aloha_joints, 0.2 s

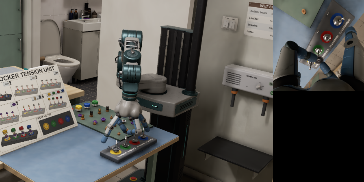R joints 25 -63 47 65 0 68 -36, 600 234 73, 0 0 -100, 27 96 0, 17, tips 0 -17 128, 110 0 149, 0 18 128, -109 0 149. Torso joints 586. Base. Camera 1753 1059 722, -78 -54 -31, -59 80 9
[0.445, -1.107, 0.823, 1.136, -0.005, 1.184, -0.630, 0.10, 0.000, -0.017, 0.128, 0.110, 0.000, 0.149, 0.000, 0.018, 0.128, -0.109, 0.000, 0.149, 0.586, 0.000, 0.000, 0.000]

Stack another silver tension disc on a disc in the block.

[0.449, -1.114, 0.829, 1.143, -0.001, 1.167, -0.632, 0.01, 0.000, -0.015, 0.126, 0.110, 0.000, 0.149, 0.000, 0.015, 0.126, -0.109, 0.000, 0.149, 0.586, 0.000, 0.000, 0.000]
